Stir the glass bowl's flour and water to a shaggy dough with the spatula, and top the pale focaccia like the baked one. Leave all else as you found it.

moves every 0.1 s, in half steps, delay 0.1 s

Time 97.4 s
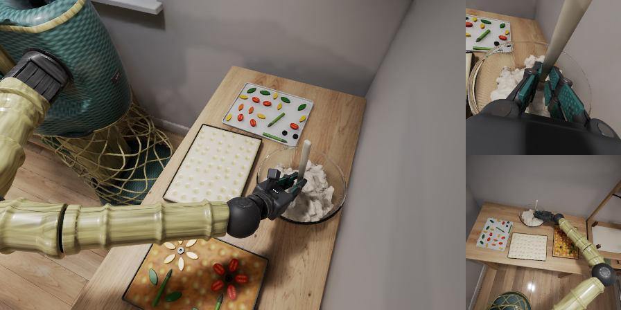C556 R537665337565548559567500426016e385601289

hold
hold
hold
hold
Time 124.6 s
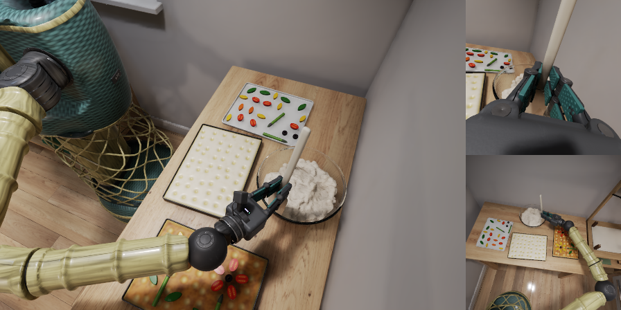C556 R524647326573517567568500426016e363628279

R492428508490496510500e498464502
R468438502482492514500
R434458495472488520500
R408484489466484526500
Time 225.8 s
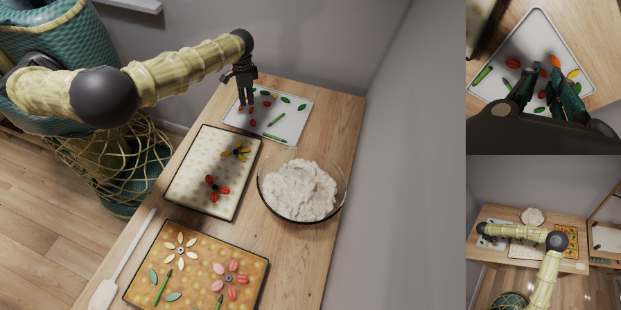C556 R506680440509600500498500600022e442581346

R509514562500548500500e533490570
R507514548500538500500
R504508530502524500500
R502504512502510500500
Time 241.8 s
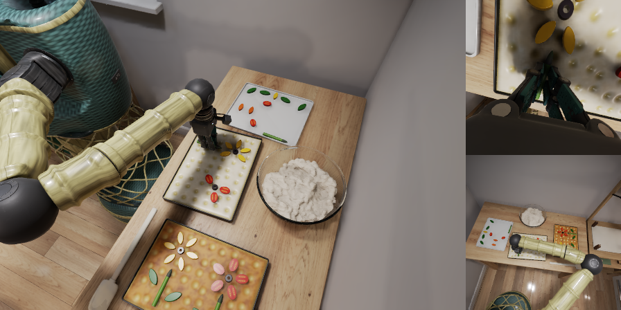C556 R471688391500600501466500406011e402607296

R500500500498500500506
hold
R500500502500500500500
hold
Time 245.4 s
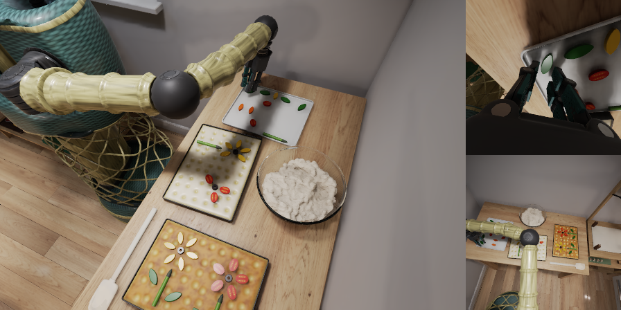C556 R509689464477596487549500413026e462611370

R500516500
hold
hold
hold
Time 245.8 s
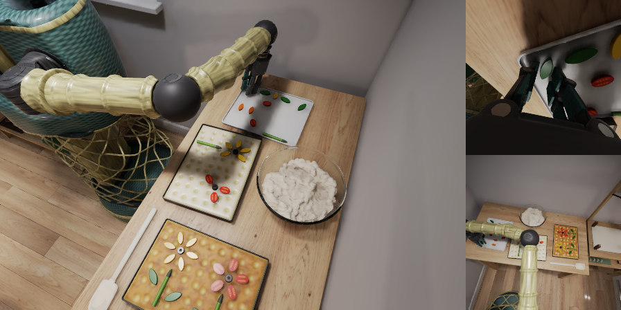C556 R509692464477596487549500413026e462613370

hold
R500500500500500500491
hold
hold
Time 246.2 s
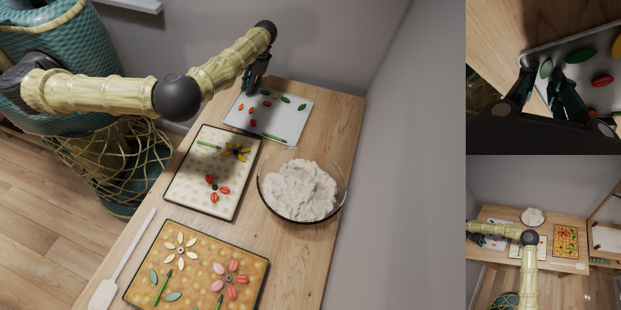C556 R509692464477596487549500413020e462613369

hold
R498492500
R498472500
R498456496500506500500
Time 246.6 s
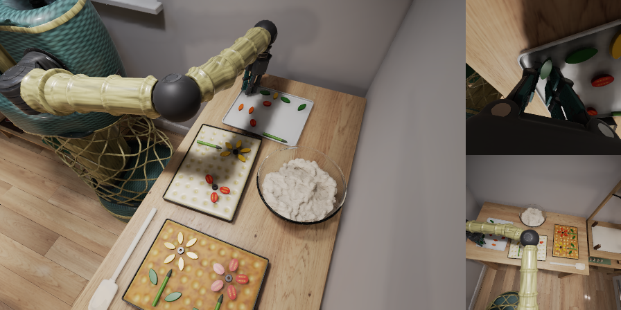C556 R509690464477596487549500413019e462611369

R492448486500522500500e488474478
R486456474500538500500e482480458
R484476464500550500500e479490448
R482490460500556502500
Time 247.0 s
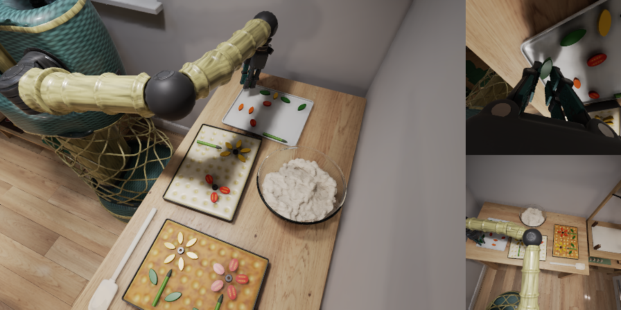C556 R507681460475597492530500405019e458607361

R482494460500558502500
R480494462500556500500
R480496462500556500500e467492438
R482496460502558500500e465496436
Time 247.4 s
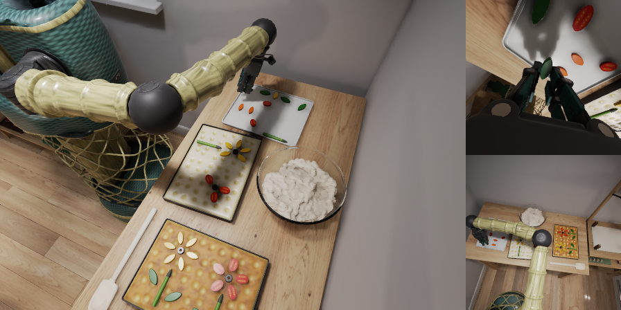C556 R503679451474597503487500401019e452604348

R484496460502558500500e463492440
R482496460500556502500e459486442
R480498462500556502500e459488444
R482498462500558500500e455486442
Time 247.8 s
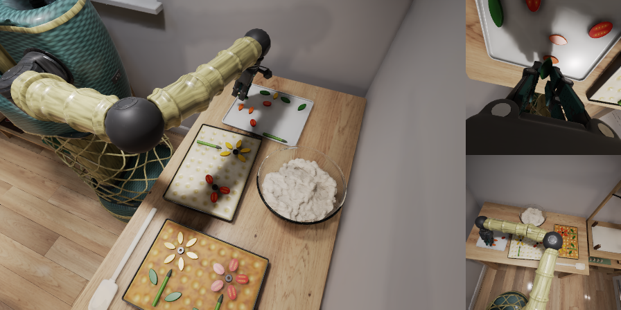C556 R499679442478596515446500416019e443601335

R482498460500558500500e453482446
R482498460500556500500e453482450
R484498460500556500500e451482451
R484500460500556500500e452482455
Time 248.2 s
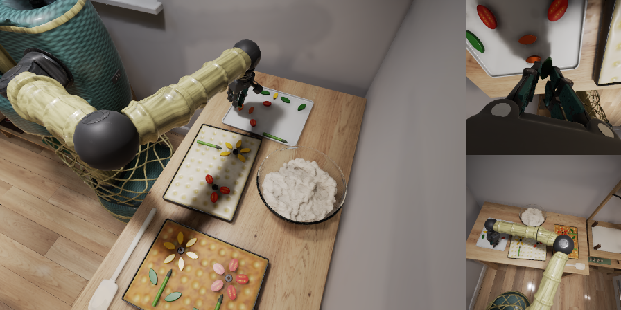C556 R495679434485596522418500443019e435598326

R482500460500558500500e450480457
R482498462500558500500
R482500462500556502500
R482502460500556502500e452480467
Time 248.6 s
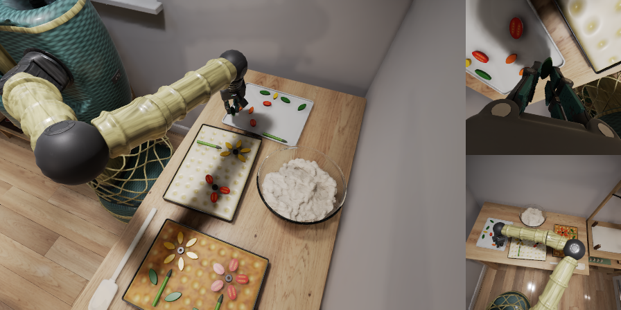C556 R491679424497596526401500489019e422592315

R482502460500556500500e452480469
R482502460500556500500e454478472
R482500460500556500500e456476478
R482502460500558500500e456476480
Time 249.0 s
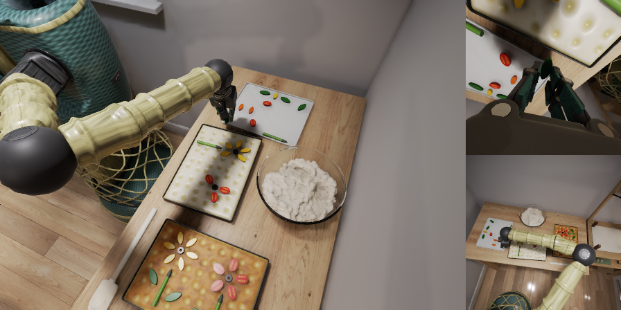C556 R487679416508596526405500532019e411588309

R482502460500558500500e458476482
R484502458500556500500e462478486
R484504460500556500500e466478488
R484504464498552502500e472482490
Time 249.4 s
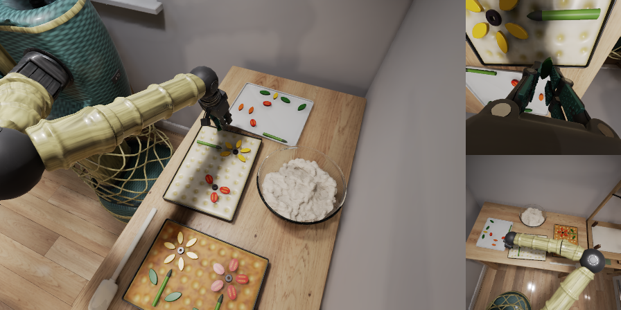C556 R483680406519596520427500569019e402583305

R486504470498542502500
R490502480500528500500
R496500492500514500500
hold
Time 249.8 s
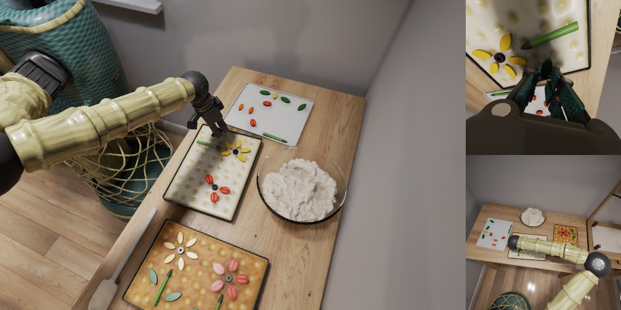C556 R481681401523596514448500586019e399581304

hold
hold
hold
hold
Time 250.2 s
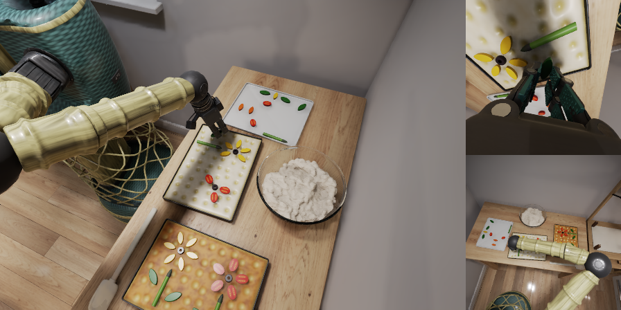C556 R480681400523596514450500587019e399581304

hold
hold
R500512500
R500524500
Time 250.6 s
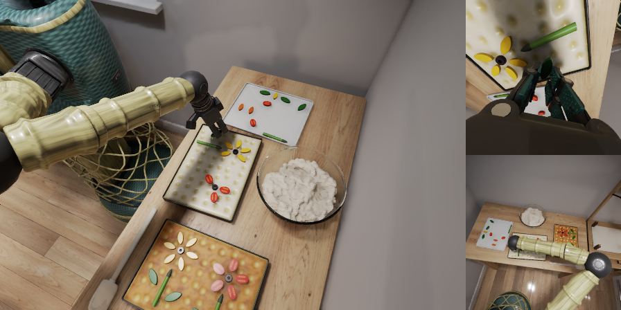C556 R481681401523596514450500586019e399581304

R500528502
R500524502
hold
R498504500
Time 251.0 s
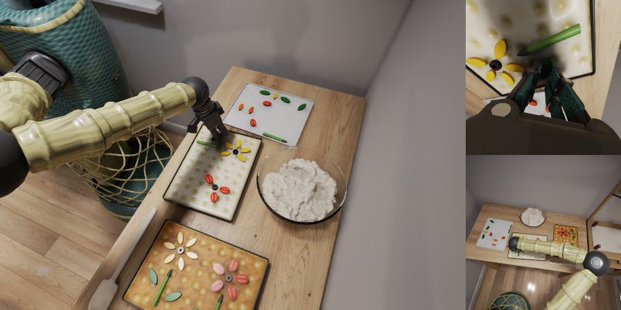C556 R481686401523596514450500586019e401582305

hold
R500500500
hold
hold
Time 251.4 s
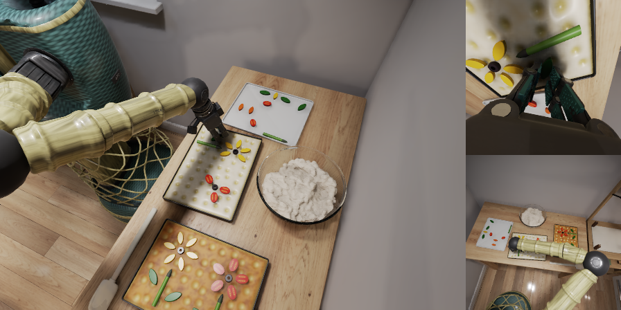C556 R480686400523596514450500586019e401582305

R500500502
R502500502
hold
hold
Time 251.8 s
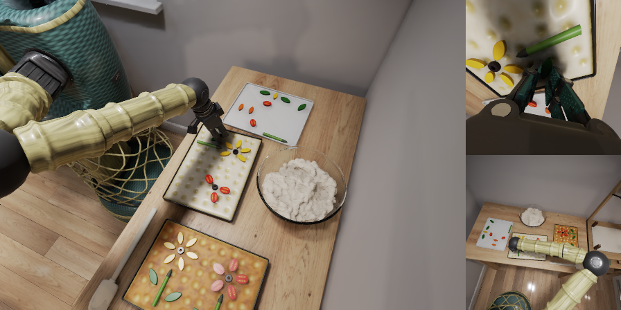C556 R481686401523596514450500586019e401582305

hold
hold
R500500502500500500506
hold
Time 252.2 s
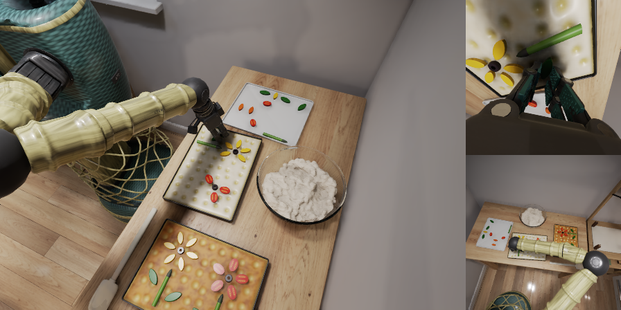C556 R481687401523596514450500586019e401582305

hold
hold
R500498500
R500480500e492498496
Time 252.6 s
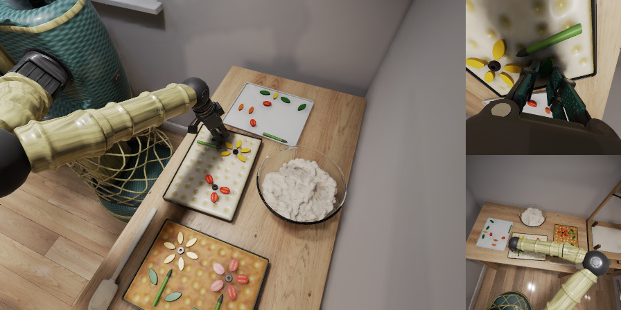C556 R481686401523596514450500586025e401582305

R506462506500504500500e494488502
R534462526498518502500e530472534
R569472547498532504500
R593486563498544508500
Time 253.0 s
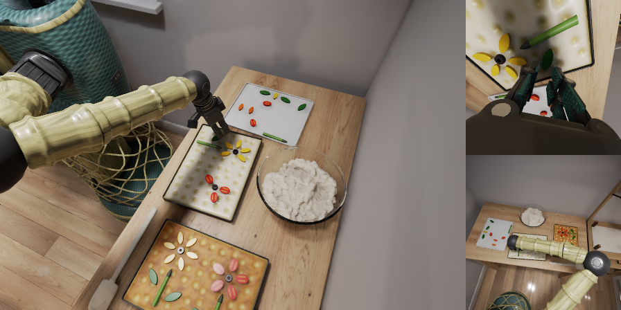C556 R484680403523597512455500589025e403579307

R599496569498550508500e603470607
R601500571498550506500e601484611
R603500571500552506500e593492611
R605500571500552506500e587500611
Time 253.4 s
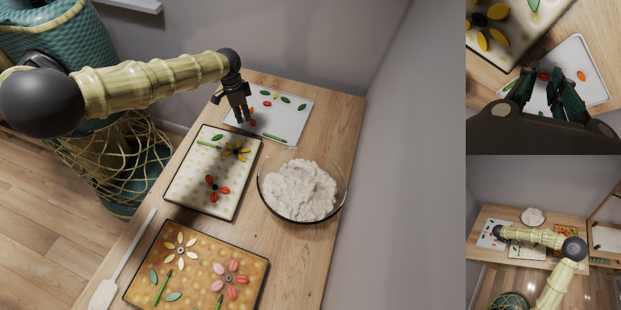C556 R507679419519598502494499600025e429572336

R605502571500552506500e583510613
R603506571502552506500e577520613
R601510569502550506500e571530609
R595514565502548504500e563538601
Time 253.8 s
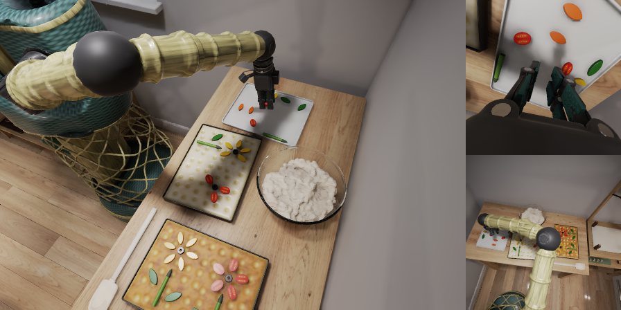C556 R527679433513599496528500596025e443575355

R585516559502542504500e555544591
R564514543502532502500
R542512526502522500500
R520506510502512498500
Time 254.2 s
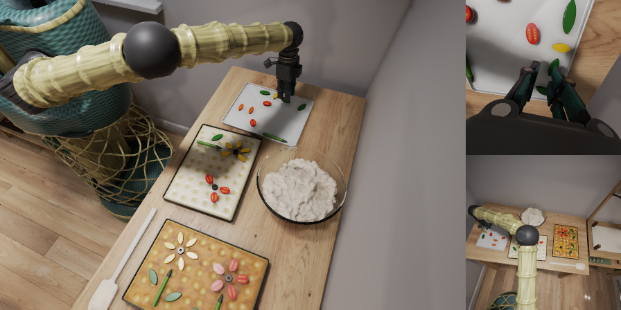C556 R547683446507600494558501581025e456585378

hold
hold
hold
hold
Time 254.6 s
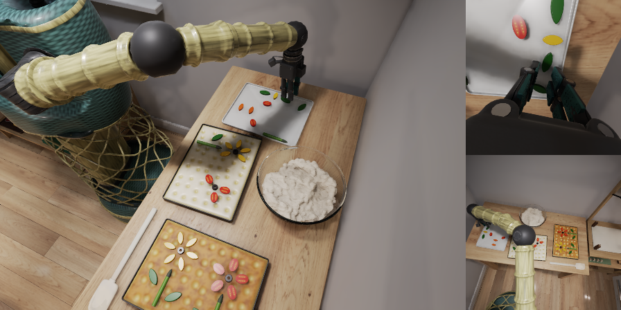C556 R548683447507600495561500579025e456585378

hold
hold
hold
hold
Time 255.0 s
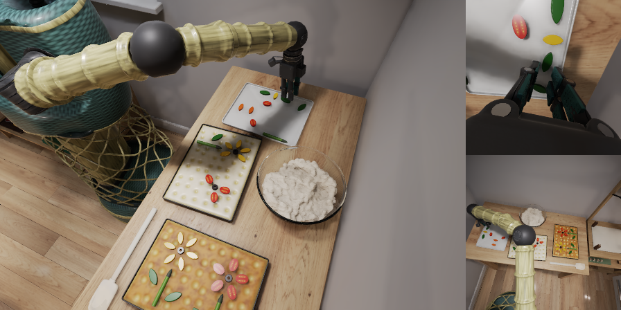C556 R548683447507600495561500579025e456585378

R502512502500506500505
R502524502500510500500
R502532504500510500500
R500530502500506500500
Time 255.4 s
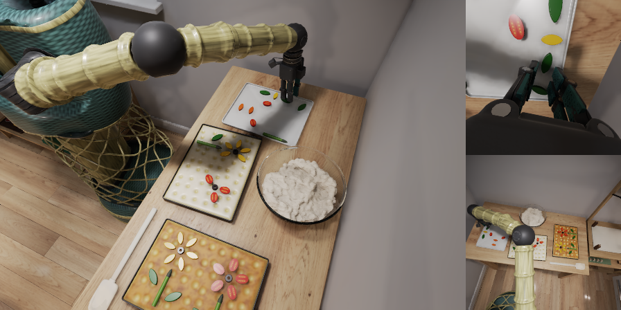C556 R548687447507600494564500576030e457587380

R498528500
R498524500e506516498
R500514502
hold
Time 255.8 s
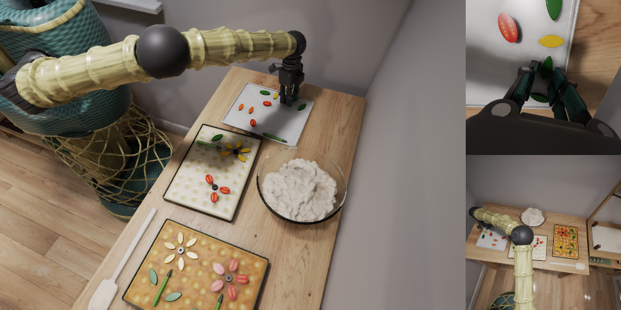C556 R548693447507600494566500575030e458589380

hold
hold
hold
R500500500500500500487
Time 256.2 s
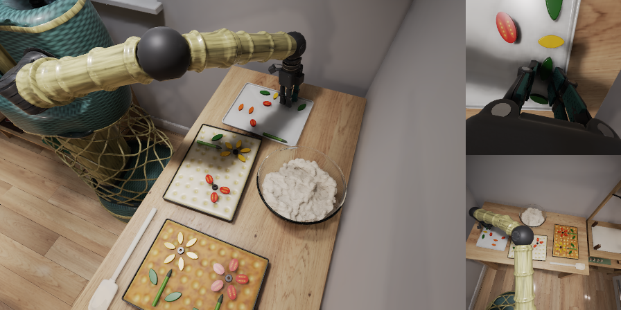C556 R548693448507600494566500575030e459589380

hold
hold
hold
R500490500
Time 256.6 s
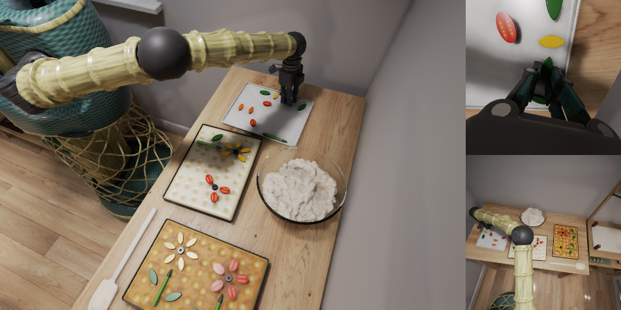C556 R548693447506600494566500575019e459590380

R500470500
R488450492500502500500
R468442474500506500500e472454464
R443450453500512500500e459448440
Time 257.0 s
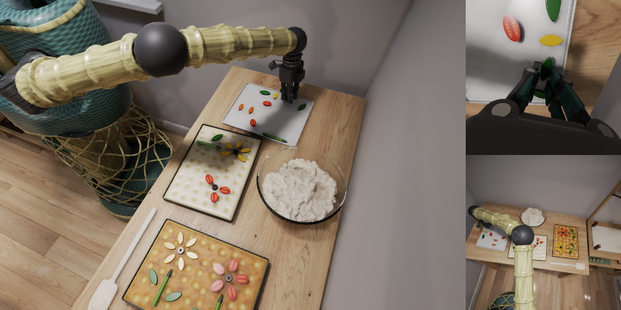C556 R548687447507600494566500575019e457585379

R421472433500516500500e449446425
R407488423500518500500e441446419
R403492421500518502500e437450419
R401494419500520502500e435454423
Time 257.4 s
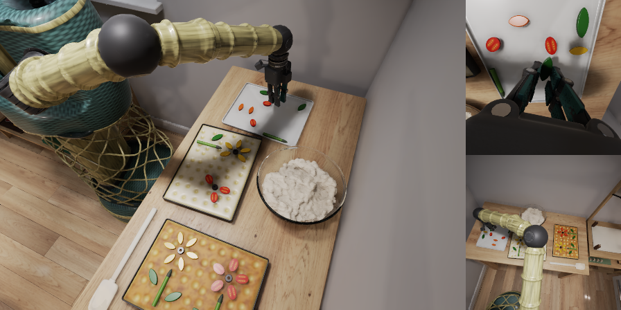C556 R532680434507600493574499567019e446573364

R403496419500520502500e431458425
R403500419500518502500e429464427
R403500421500518502500e427470429
R403500421500520502500e425472431
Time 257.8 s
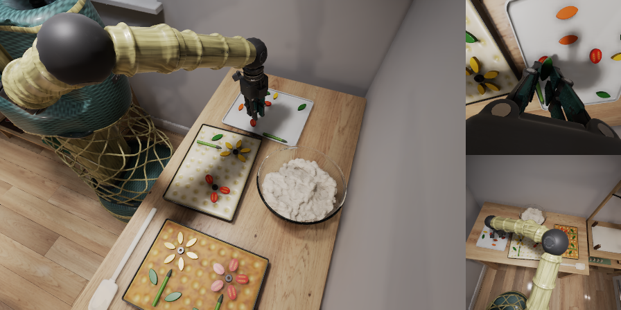C556 R511679416506600493583499556019e431564347

R403502419500520502500e423476433
R403504419498520504500e421482433
R403508419498518502500e417488435
R407510423500518502500e417492437
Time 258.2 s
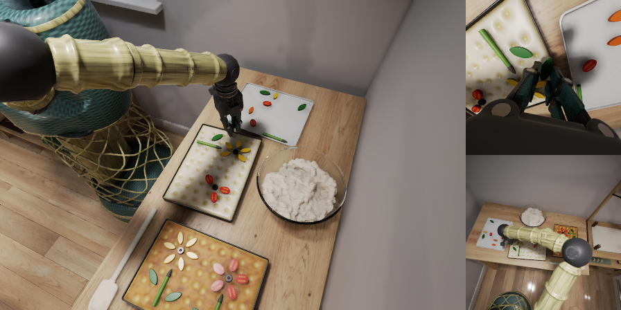C556 R490679398505600492590499544019e413558331

R413510429500518502500e423496443
R429510443500514502500e436500455
R450508459498510502500e454502468
R470506476498506502500
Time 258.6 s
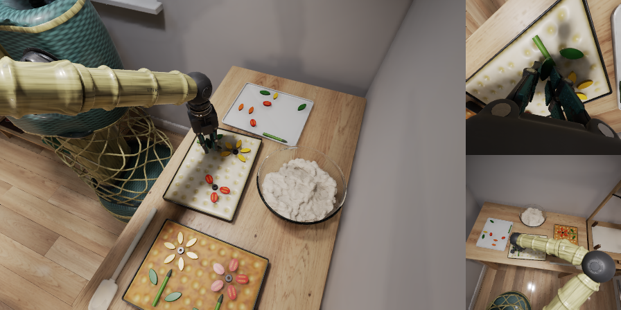C556 R471681383504600492595499532019e396557318

R488504490
hold
hold
hold
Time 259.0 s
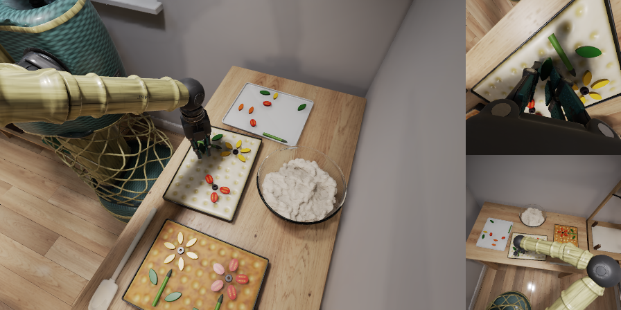C556 R467682380503600492595500530019e393558316

hold
hold
R500510502
R500522502
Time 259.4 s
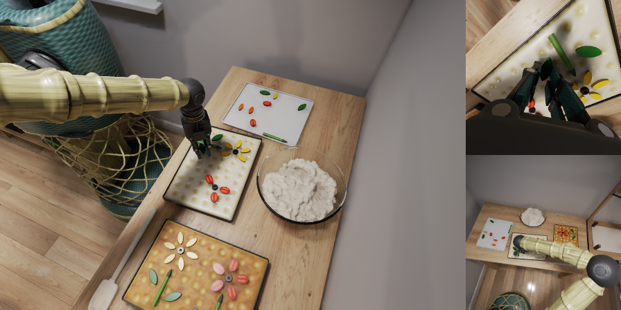C556 R467682380503600491595500530019e393558316

R500528500
R500524500
R500514500
hold
